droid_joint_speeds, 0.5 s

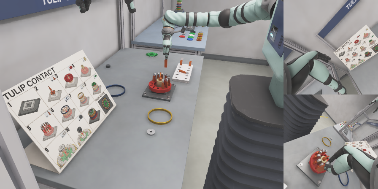R joints 35 60 -30 74 136 -101 -52, 451 -357 172, 0 1 -100, -1 100 1, 0, tips 13 31 104, 13 48 105, 6 37 53. L joints 91 82 -58 110 116 -106 91, 466 276 500, 0 0 -100, -99 -14 0, 81, tips 13 10 103, 18 -89 104, 3 -89 105. Torso joints 400. Base. Camera 266 685 563, 25 -82 -51, -95 -30 1

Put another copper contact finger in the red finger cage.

[0.30, -0.47, -0.17, -0.38, -0.33, 0.12, 0.00, 1.00, 0.000, 0.000, 0.000, 0.000, 0.000, 0.000, 0.000, 0.000, 0.000, 0.01, 0.00, 0.00, 0.01, 0.01, -0.01, 0.01, 0.00, 0.000, 0.000, 0.000, 0.000, 0.000, 0.000, 0.000, 0.000, 0.000, 0.000, 0.000, 0.000, 0.000]
